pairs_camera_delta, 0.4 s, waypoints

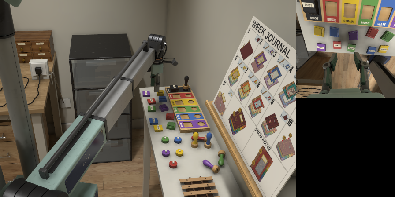R 33 -59 1636, -3 85 53, 25 52 -82, 49. Base. Camera 1788, 3 -85 -53

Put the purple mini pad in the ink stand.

position x=+48 y=+74 z=+19 rotation rx=+0.2 ry=-5.2 rz=-3.2 | base forward=+0 left=+0 turn_left=+0.0
